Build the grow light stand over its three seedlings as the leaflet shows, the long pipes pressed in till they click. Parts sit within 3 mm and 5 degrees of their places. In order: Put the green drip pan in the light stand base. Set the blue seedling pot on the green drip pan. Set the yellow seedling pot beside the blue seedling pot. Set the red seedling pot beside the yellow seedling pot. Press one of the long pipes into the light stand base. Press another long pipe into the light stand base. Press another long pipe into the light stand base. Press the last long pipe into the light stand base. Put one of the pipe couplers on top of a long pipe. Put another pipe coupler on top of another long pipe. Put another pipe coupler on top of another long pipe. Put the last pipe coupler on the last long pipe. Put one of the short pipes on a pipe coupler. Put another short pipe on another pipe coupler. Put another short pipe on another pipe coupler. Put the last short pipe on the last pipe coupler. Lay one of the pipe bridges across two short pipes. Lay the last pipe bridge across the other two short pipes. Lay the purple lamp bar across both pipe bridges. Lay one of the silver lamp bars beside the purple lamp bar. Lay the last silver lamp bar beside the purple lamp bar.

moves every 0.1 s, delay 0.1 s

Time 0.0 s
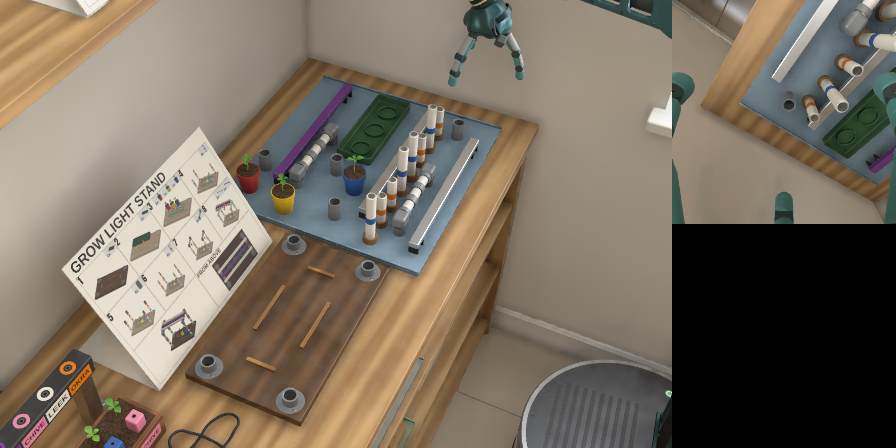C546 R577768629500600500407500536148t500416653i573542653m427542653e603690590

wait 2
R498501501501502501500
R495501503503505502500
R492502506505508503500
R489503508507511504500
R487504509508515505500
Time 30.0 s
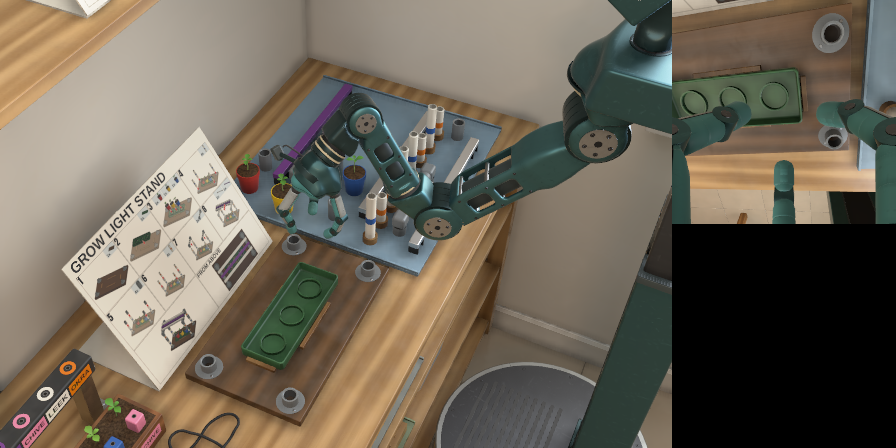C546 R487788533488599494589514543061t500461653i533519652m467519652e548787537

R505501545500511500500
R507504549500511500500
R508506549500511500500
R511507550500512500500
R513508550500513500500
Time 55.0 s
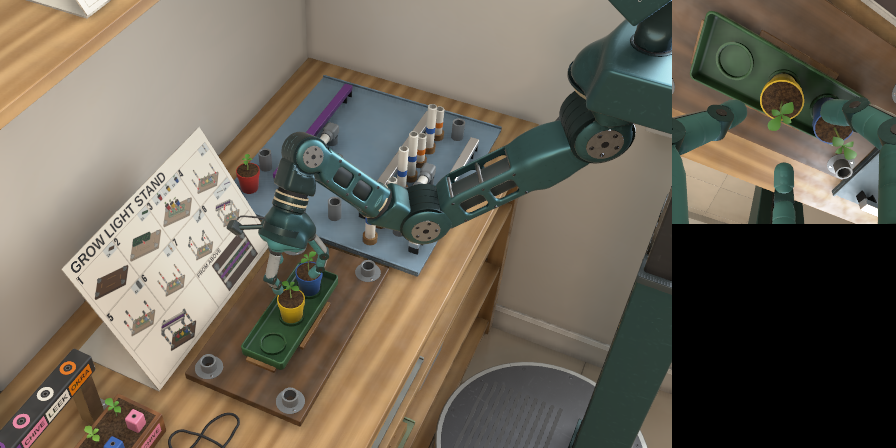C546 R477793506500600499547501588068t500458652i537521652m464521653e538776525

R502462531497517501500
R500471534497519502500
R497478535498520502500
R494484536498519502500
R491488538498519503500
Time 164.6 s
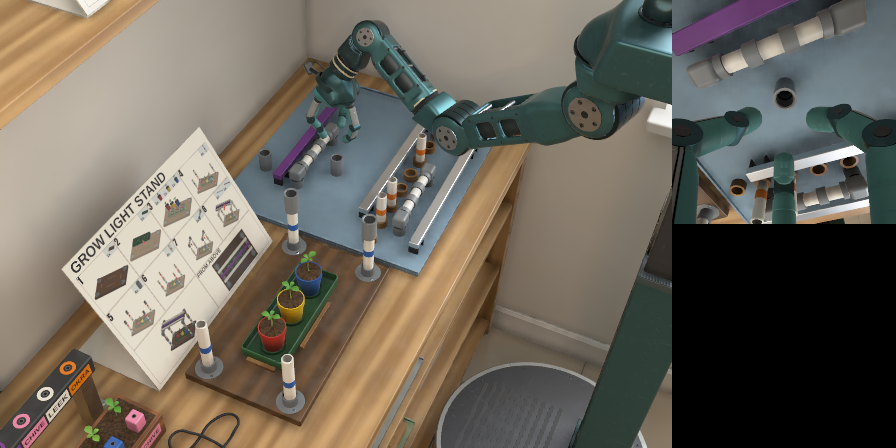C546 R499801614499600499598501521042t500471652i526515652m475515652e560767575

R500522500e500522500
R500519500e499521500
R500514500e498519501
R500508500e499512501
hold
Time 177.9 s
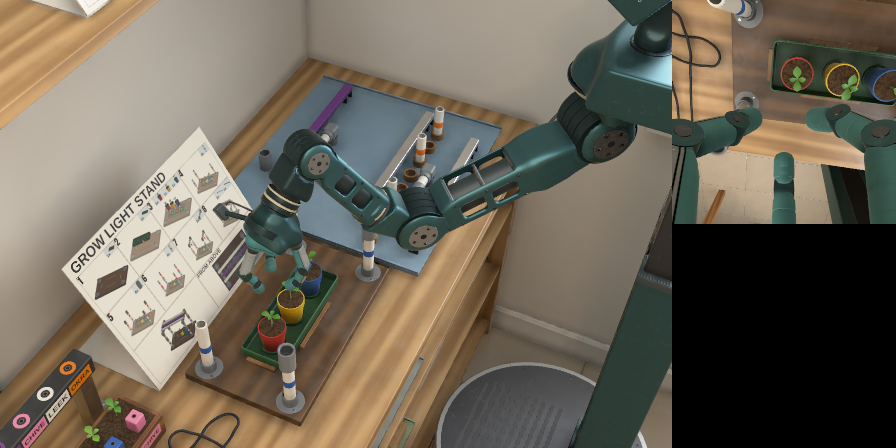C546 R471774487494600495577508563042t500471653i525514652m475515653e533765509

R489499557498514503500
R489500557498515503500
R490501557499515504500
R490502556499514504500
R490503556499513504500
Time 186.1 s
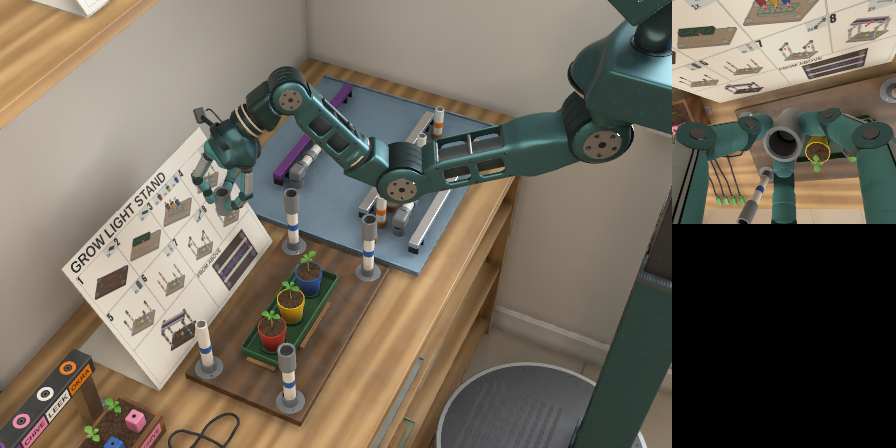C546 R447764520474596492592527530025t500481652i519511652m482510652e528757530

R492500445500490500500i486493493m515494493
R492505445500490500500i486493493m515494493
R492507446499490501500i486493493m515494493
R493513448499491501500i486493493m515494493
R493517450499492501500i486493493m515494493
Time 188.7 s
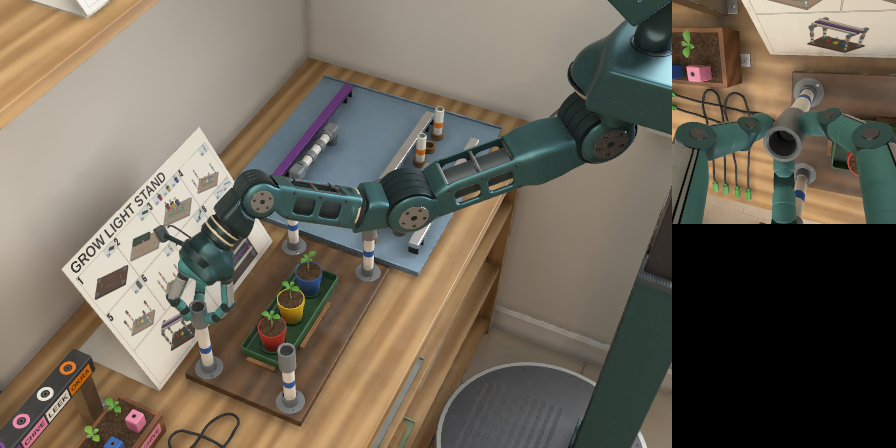C546 R439786476477596484580528554025t500481652i519511652m482510652e529753509

R500505500i485494493m516495493
R500505500i485494493m516495493
R500505500i485494493m516495493
R500505500i485494493m516495493
R500505500i485494493m516495493
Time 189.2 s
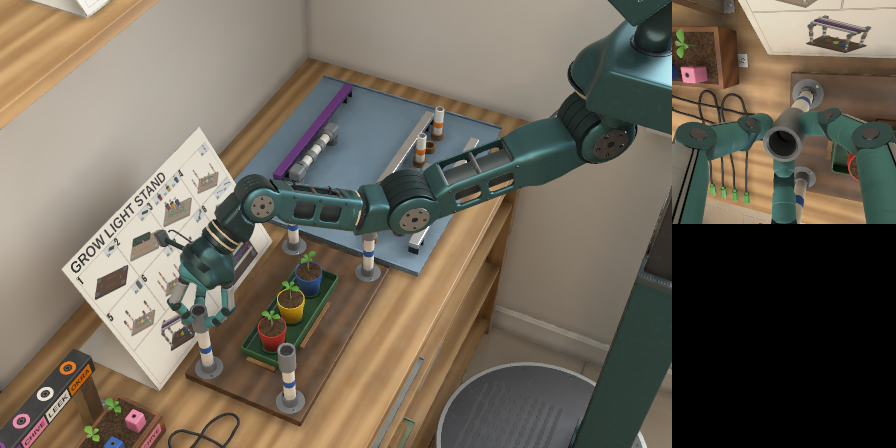C546 R439789476477596484580528554025t500481652i519511652m482510652e529754509

R500505500i485494493m516495493
R500505500i485494493m516495493
R500506500i485494493m516495493
R500505500i485494493m516495492
R500503500i485494493m516495492
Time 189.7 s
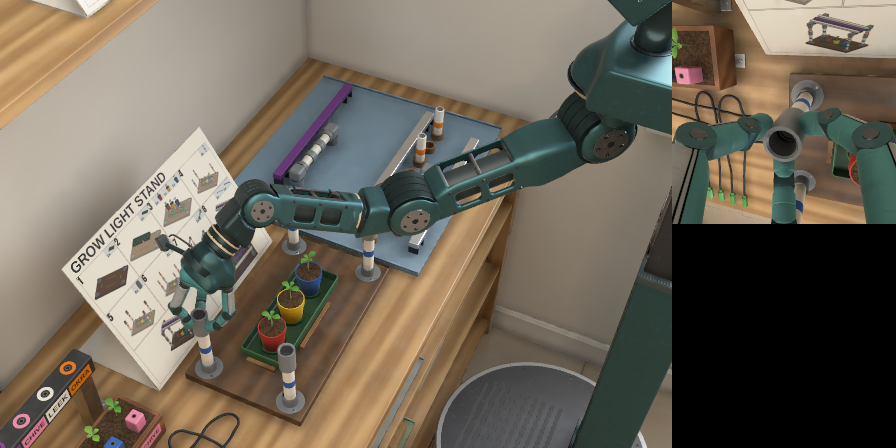C546 R439792475477596484580528554025t500481652i519511652m482510652e529755509

Ri485494493m516495492
Ri485494493m516495493
Ri485494493m516495493
Rt500507497i488495495m512496495
Rt500502499i496498498m504499498
Rt500499500i501500500m499500500
R500501500t500499500i501501500
Rt500498500i502501500m499501500
Rt500498500i502501500m498501500
Rt500493500i505503500m495503500
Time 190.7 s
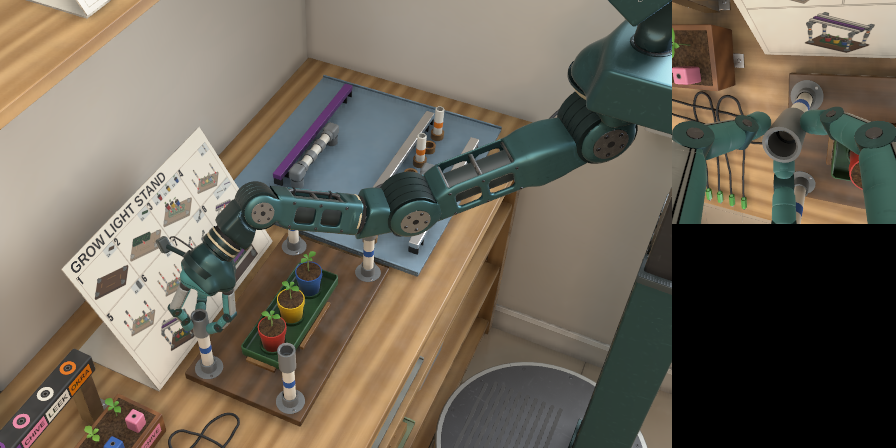C546 R439792475477596484580528554029t500478652i521512652m480511652e529756509

Rt500493500m494503500
Ri503502500
hold
R500498500
R500489500
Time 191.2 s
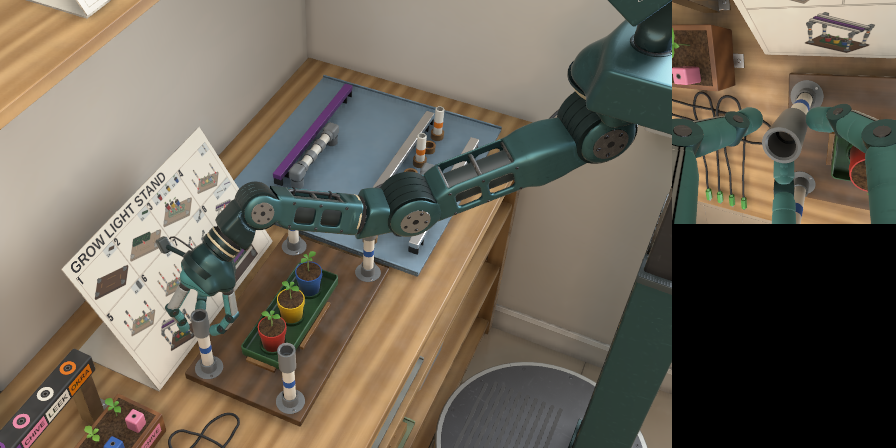C546 R439792475477596484580528554042t500471652i525515652m475515652e529756509

R499478502
R498472511500501500500
R498474524500503500500
R498481539500506500500
R497489550499507500500
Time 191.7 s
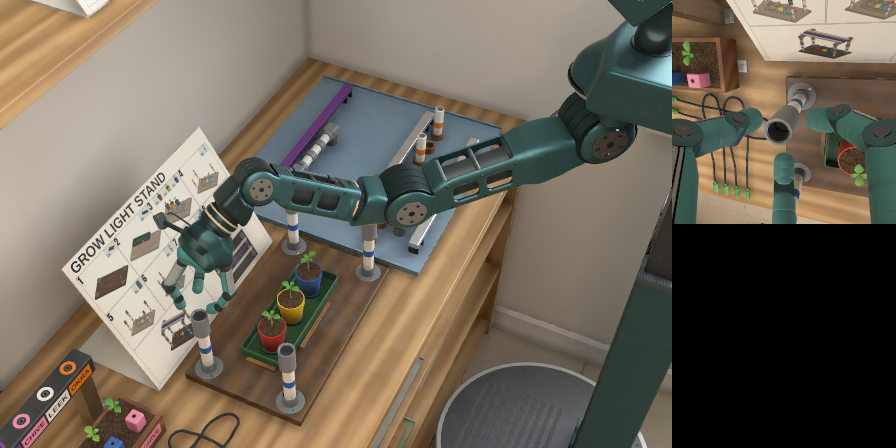C546 R439782482477596484581528551042t500471652i525515652m475515652e528753511

R499494556499508500500
R500496557500508500500
R503497557500508500500
R504498556500508500500
R507499556500509501500
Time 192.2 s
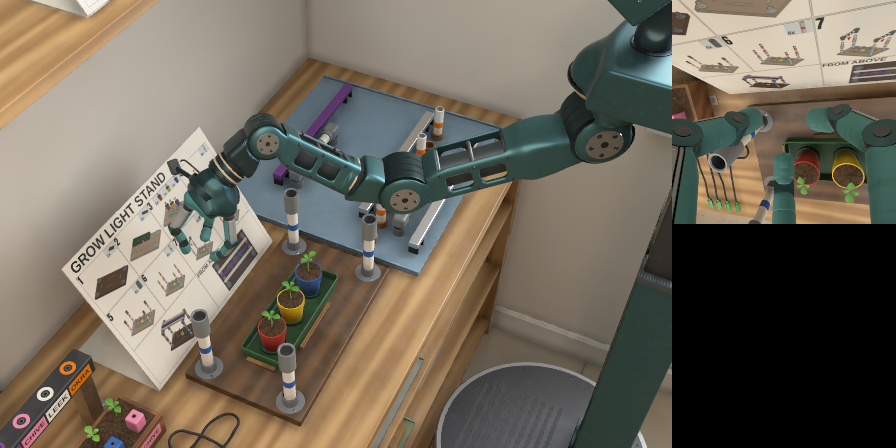C546 R439779510474596487587529539042t500471652i525515652m474515652e528758524

R508500556501509501500
R510501556501509500500
R512501556500508500500
R515501555500508500500
R517501554500509500500
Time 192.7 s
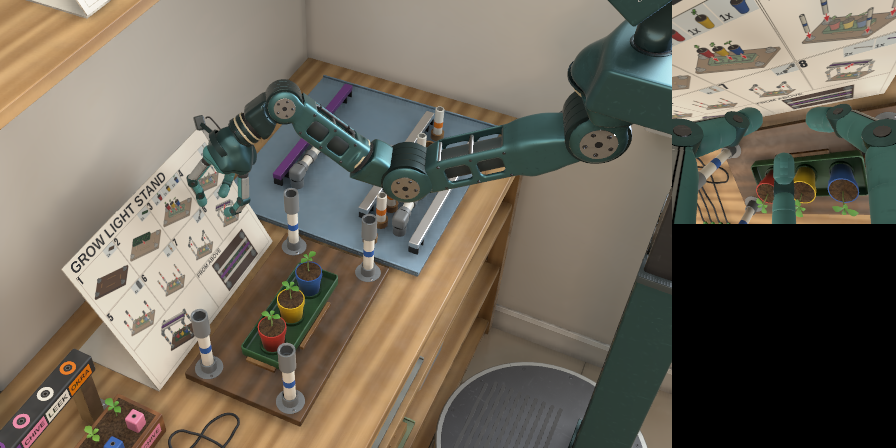C546 R444779539471595491592530525042t500471652i525515652m474515652e531764538

R519501553500509500500
R520503552500509500500
R522503552500509500500
R524503551500509500500
R526502551501509501500
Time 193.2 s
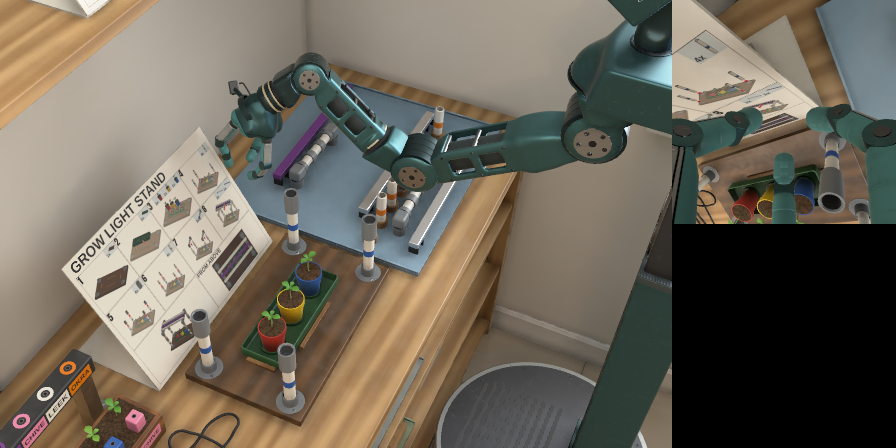C546 R454780567470595496595531510042t500471652i525515652m474515652e537769552

R528503549501509500500
R530503548500509500500
R532504546500509500500
R534504545500510500500
R536505544500510500500
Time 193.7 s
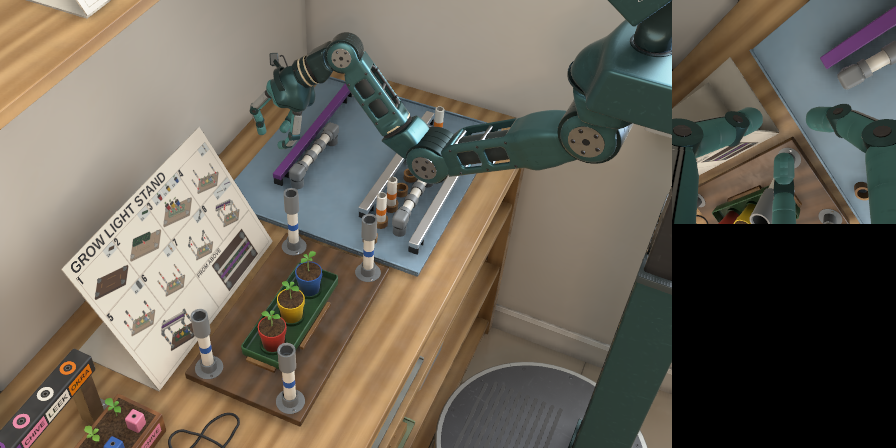C546 R469782591468595501595532495042t500471652i525515652m475515652e546775563

R537505543501510500500
R539505541501509500500
R540505539501509501500
R542506538500510500500
R543506536500510500500
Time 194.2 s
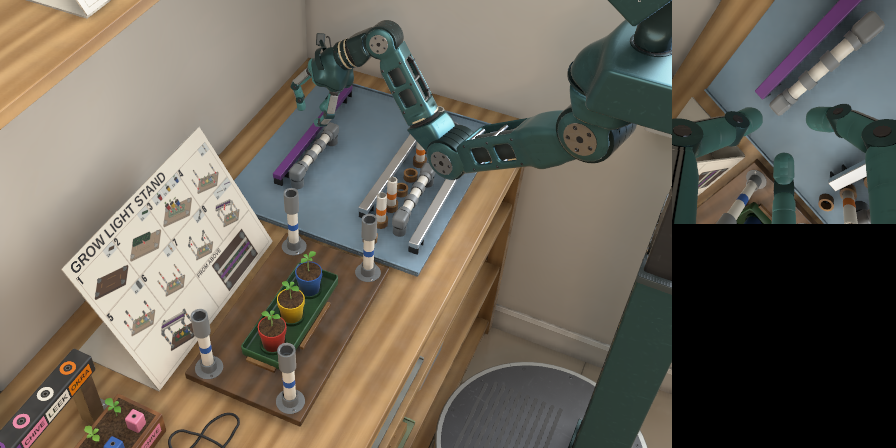C546 R489784613468594507592533479042t500471652i525515652m474515652e558781572

R545506534500510500500
R546506532501510500500
R547507530500510500500
R549508528500510500500
R550509525500511500500
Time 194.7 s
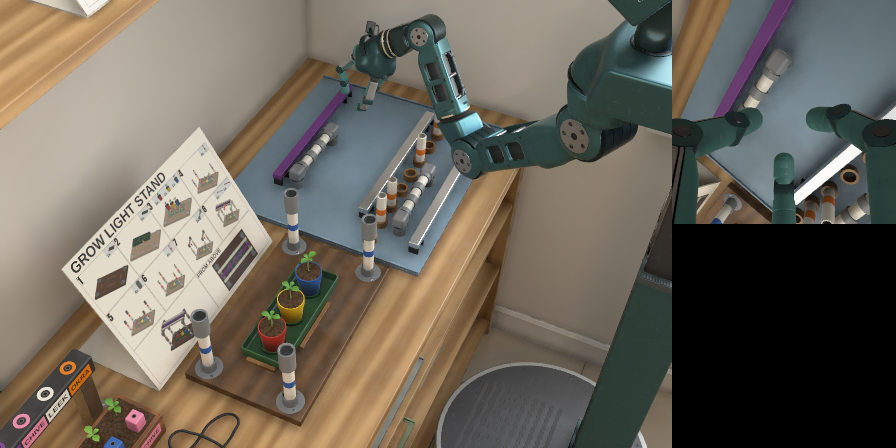C546 R513788630469594513587533463042t500471652i525515652m475515652e571786578

R550509523501511500500
R551510521501511500500
R551511518501510500500
R551512516500510500500
R548513513500510500500
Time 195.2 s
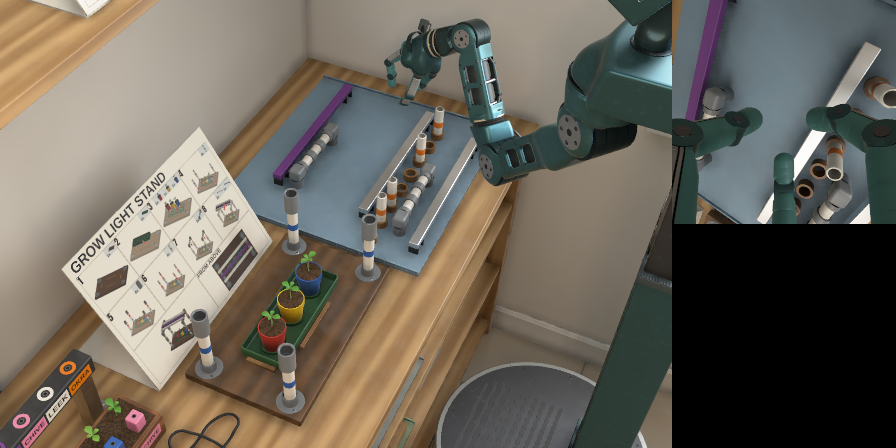C546 R540793641471594520578535448042t500471652i525515652m474515652e586792579

R545515510500509500500
R538518507501508500500
R529519505501506500500
R516513502
R506505501
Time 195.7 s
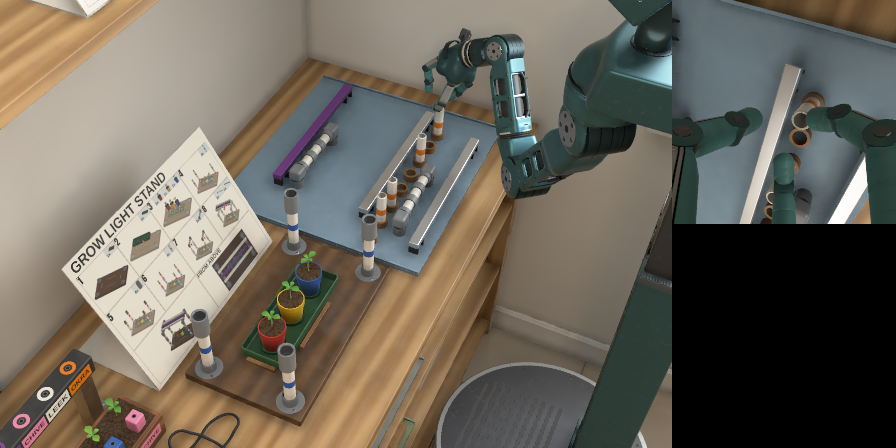C546 R559801645474593524570536438042t500471652i525515652m475515652e597798574

hold
hold
R499507500500501500500
R499514500500502500500
R499519500
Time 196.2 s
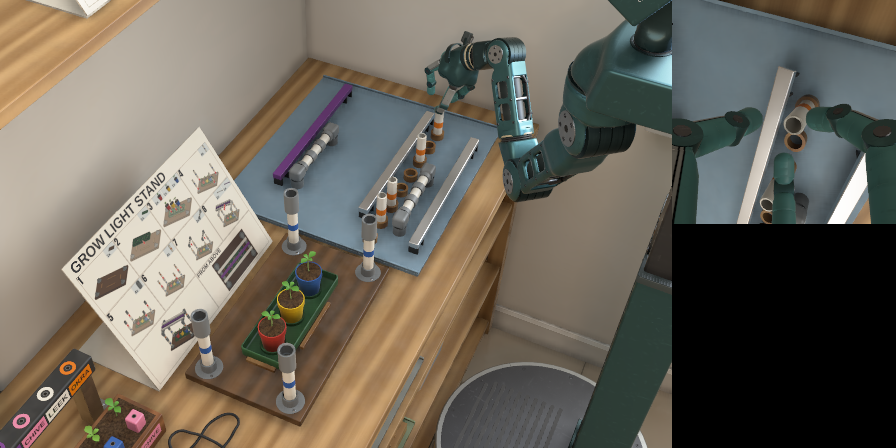C546 R560803645474593524569536437042t500471652i525515652m475515652e598799573

R500518500
R500517500
R500515500
R500512499
R500509499
